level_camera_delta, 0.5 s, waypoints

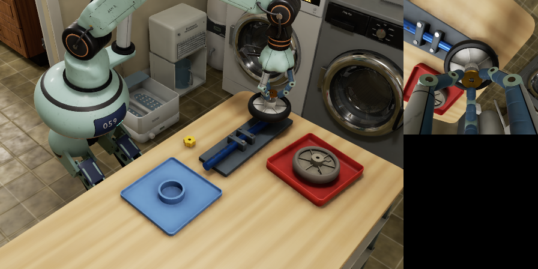R 217 727 1048, 0 100 0, 68 0 74, 30, tips 0 -22 145, 21 12 146, -19 12 145. Camera 861, 2 65 76, 100 -3 0

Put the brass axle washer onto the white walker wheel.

R500506500500500500485t500513494i480488489m519492491
